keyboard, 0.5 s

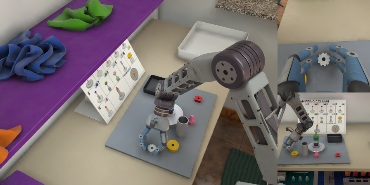R 46 942 616, -25 79 -55, -91 1 42, 29, tips 18 -23 147, 18 22 147, -18 24 147, -18 -25 147. Base. Camera 1821, 0 71 71, 100 1 0

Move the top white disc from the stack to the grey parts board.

> r1 z29 thumb 0 -16 0 index 0 15 0 middle 0 21 2 ring 0 -21 1
